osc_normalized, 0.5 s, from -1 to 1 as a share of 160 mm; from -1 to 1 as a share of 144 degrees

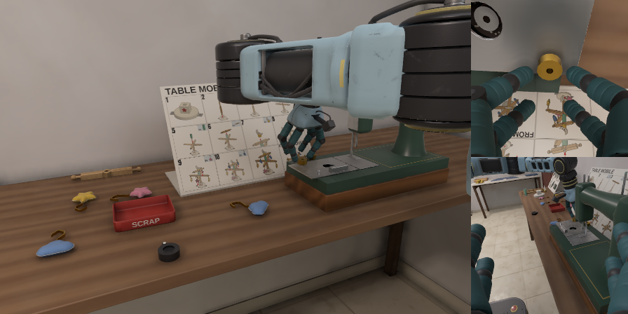R 369 -337 265, 19 98 -7, 98 -20 -9, 112, tips 19 -66 131, 19 66 131, -19 66 131, -19 -66 131. L 574 95 104, 25 3 -97, -13 99 0, 29, tips 19 23 131, 19 -22 131, -19 -22 131, -19 22 131. Camera -162 516 370, 90 -31 -31, -33 -94 -2

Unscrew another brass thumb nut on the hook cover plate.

[-0.001, 0.002, 0.001, 0.000, 0.000, 0.000, -1.00, 0.000, 0.000, 0.000, 0.000, 0.000, 0.000, 0.000, 0.000, 0.000, 0.000, 0.000, 0.000, -0.064, -0.082, -0.034, 0.000, 0.000, -0.430, 0.60, 0.000, -0.037, 0.000, 0.000, 0.028, 0.000, 0.000, 0.026, 0.000, 0.000, -0.028, 0.003]
